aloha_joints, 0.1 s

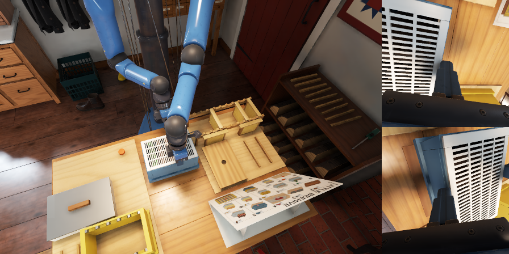R joints -26 -9 114 -14 -79 117, 456 -92 149, 49 -2 -87, 87 -1 49, 0. L joints -32 44 44 -5 -80 -60, 623 -100 155, 17 -1 -99, 99 -3 17, 0. Torso joints 774. Base. Camera 937 -199 921, -51 23 -83, 36 93 4
[-0.554, 0.766, 0.774, -0.080, -1.390, -1.041, 0.00, -0.453, -0.158, 1.998, -0.245, -1.385, 2.034, 0.00, 0.774, 0.000, 0.000, 0.000]

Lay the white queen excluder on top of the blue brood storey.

[-0.553, 0.777, 0.752, -0.077, -1.384, -1.040, 0.00, -0.456, -0.163, 2.005, -0.246, -1.384, 2.036, 0.00, 0.774, 0.000, 0.000, 0.000]
